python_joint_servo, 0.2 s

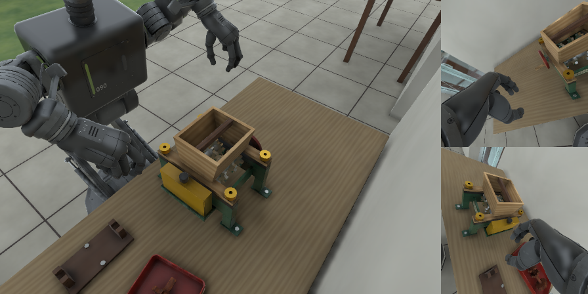R joints 117 67 -78 122 100 -75 19, 428 -207 1007, 0 1 -100, 77 64 0, 36, tips 15 21 124, 23 72 125, 6 72 125, -10 40 66, -21 39 60. L joints 152 62 -102 140 95 -92 86, 355 215 1018, 0 0 -100, -99 -17 -1, 38, tips 15 -20 124, 24 -74 126, 6 -74 125, -10 -40 66, -22 -39 60. Torso joints 175. Base. Camera 781 -344 1455, -39 53 -76, 78 62 3
right.servo_j([2.046, 1.178, -1.354, 2.124, 1.749, -1.301, 0.324])
right.gripper.move(0.036)
right.move_thumb(0.015, 0.021, 0.124)
right.move_index(0.023, 0.072, 0.125)
right.move_middle(0.006, 0.072, 0.125)
right.move_ring(-0.010, 0.040, 0.066)
right.move_little(-0.021, 0.039, 0.060)
left.servo_j([2.655, 1.078, -1.772, 2.450, 1.654, -1.599, 1.493])
left.gripper.move(0.038)
left.move_thumb(0.015, -0.020, 0.124)
left.move_index(0.024, -0.074, 0.126)
left.move_middle(0.006, -0.074, 0.125)
left.move_ring(-0.010, -0.040, 0.066)
left.move_little(-0.022, -0.039, 0.060)
torso.move(0.175)
base.move(0.000, 0.000, 0.000)

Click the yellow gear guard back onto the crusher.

finish()
